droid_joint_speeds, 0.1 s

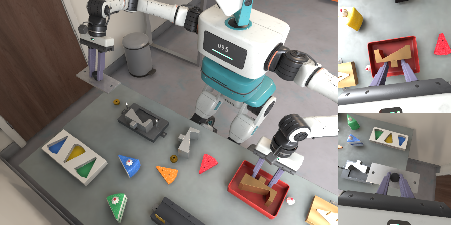R joints 113 58 -88 91 -85 87 19, 562 -315 184, 41 11 -91, 27 -96 0, 31. L joints 100 85 -90 121 -93 89 45, 402 396 36, 21 3 -98, 15 -99 0, 47. Torso joints 213. Camera 833 434 832, -41 -47 -78, -72 70 -5

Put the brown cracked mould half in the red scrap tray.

[0.00, 0.00, 0.00, 0.00, 0.00, 0.00, 0.00, 0.99, 0.05, 0.00, 0.07, 0.02, 0.07, 0.10, 0.01, 0.64, 0.000]
